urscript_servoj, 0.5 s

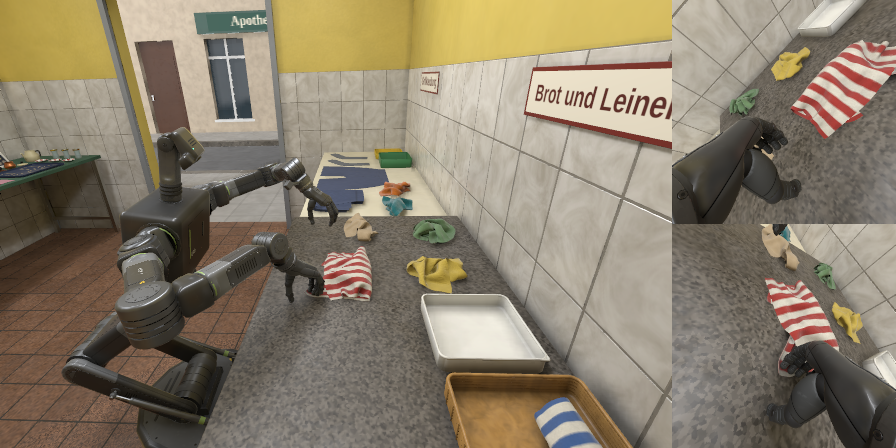R joints 113 63 -97 120 -94 59 -160, 469 -193 18, -5 -4 -100, 76 64 -6, 56, tips 15 11 124, 21 82 125, 3 83 126, -12 83 122, -27 85 109. L joints 106 47 -75 112 72 -82 50, 528 147 98, 0 0 -100, -96 26 0, 56, tips 15 -12 124, 21 -82 126, 4 -82 125, -12 -83 122, -28 -85 109. Torso joints 170. Base. Camera 564 -1005 604, 1 91 -41, 100 -3 -3
servoj([1.9764, 1.1002, -1.6952, 2.0978, -1.6349, 1.0294, -2.7970]) # right
rq_move(106) # right
set_thumb([0.015, 0.011, 0.124]) # right
set_index([0.021, 0.082, 0.125]) # right
set_middle([0.003, 0.083, 0.126]) # right
set_ring([-0.012, 0.083, 0.122]) # right
set_little([-0.027, 0.085, 0.109]) # right
servoj([1.8525, 0.8208, -1.3159, 1.9574, 1.2603, -1.4260, 0.8717]) # left
rq_move(107) # left
set_thumb([0.015, -0.012, 0.124]) # left
set_index([0.021, -0.082, 0.126]) # left
set_middle([0.004, -0.082, 0.125]) # left
set_ring([-0.012, -0.083, 0.122]) # left
set_little([-0.028, -0.085, 0.109]) # left
set_torso([0.170])
set_base([0.000, 0.000, 0.0000])

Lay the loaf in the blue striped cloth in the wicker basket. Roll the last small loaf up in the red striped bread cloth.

servoj([1.9696, 1.1067, -1.6944, 2.0839, -1.6045, 1.0321, -2.8626]) # right
set_middle([0.004, 0.081, 0.125]) # right
set_little([-0.028, 0.085, 0.109]) # right
set_thumb([0.015, -0.011, 0.124]) # left
set_index([0.021, -0.083, 0.125]) # left
set_little([-0.027, -0.084, 0.110]) # left
